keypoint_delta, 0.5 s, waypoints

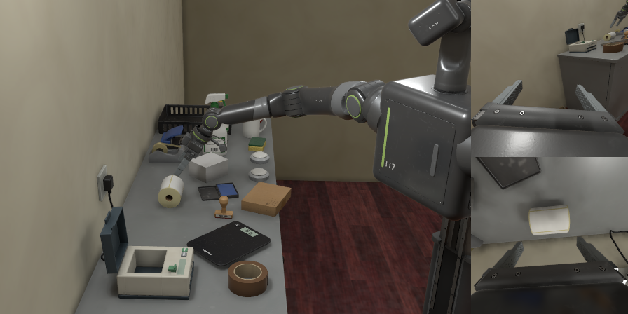R -185 808 1825, -56 83 2, -4 0 -100, 110. L 205 871 735, -86 7 50, 49 30 82, 110. Camera 950, 0 39 92, 100 -1 0

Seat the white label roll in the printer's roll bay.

R500520499 L500521500500500500501500500
